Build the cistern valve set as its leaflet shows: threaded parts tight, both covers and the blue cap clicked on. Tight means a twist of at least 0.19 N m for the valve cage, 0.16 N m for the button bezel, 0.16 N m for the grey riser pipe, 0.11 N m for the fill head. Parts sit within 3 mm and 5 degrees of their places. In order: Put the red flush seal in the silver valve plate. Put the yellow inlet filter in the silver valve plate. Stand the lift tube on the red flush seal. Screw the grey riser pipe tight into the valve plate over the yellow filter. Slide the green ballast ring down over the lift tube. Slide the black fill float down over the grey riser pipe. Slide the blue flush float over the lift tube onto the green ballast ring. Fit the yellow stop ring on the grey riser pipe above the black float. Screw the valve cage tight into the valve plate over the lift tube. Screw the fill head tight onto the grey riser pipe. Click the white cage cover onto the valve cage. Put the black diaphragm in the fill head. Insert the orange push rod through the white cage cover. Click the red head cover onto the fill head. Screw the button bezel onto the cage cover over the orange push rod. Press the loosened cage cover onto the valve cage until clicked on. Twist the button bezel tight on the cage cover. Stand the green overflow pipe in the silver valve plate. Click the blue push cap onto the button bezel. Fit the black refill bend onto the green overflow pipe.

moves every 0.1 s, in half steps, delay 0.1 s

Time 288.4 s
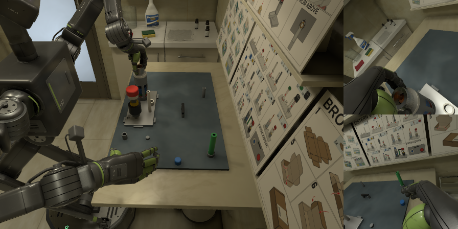C542 R473625347501557582600500498096t515488623i521606624m504606625r487607622l472604602e377607285 L464627460500600501482501402037t515483624i524430626m506430626r490460566l478461559e432552500

L500500503500558500500t500491499i499502499m500502499r500500497l501499498
L497500503500594500500
L497500503498600499500t500492499i500503499m500504499r500500497l501499497
L500500503500600500500r500500497
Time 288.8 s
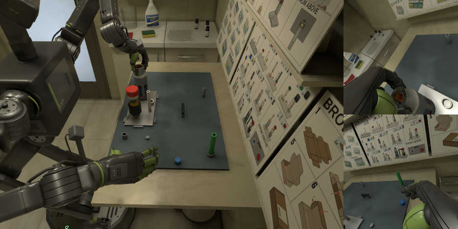C542 R473625347501557582600500498096t515488623i521606624m504606625r487607622l472604602e377607285 L464627460500600501432501427035t516480624i523430625m506430625r490460563l479460557e427555511

L499500502500600500500t499492499l500500498
L499500502500600500500t498492499r500500497l500500498
L499500502500600500500r500500497l500500498
L499500502498600499500e455584584
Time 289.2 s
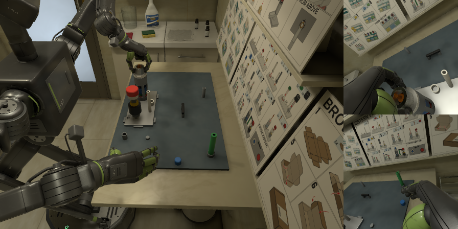C542 R473625347502557582600500498096t515488623i521606624m504606625r487607622l472604602e377607285 L464627460499600502400499492035t516480624i524430625m506430625r490460560l479460554e420569532

L499500502498600499500r500499498l500499498
L499500502498598499500
L499500502498594499500
L499500502498592499500r499499499
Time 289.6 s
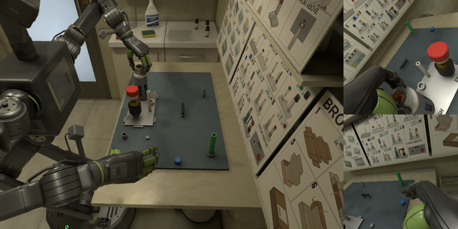C542 R473625347502557582600500498096t515488623i521606624m504606625r487607622l472604602e377607285 L464627460500600502420499560035t515480624i524430625m506429625r490459558l479459553e413585543

L500500500500590500500e515550510
L502500501500592500500
L500500503499598502500
L499500502499600502500
